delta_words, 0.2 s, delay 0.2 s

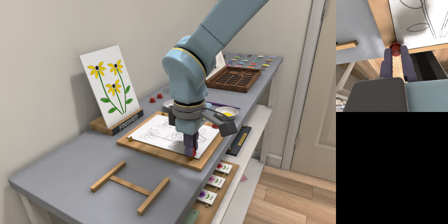R 33 312 448, 0 100 -1, 51 1 86, 15. Camera 355, -2 44 90, 100 5 0

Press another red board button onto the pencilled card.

R right 1 down 20 tipaway 0 close 15
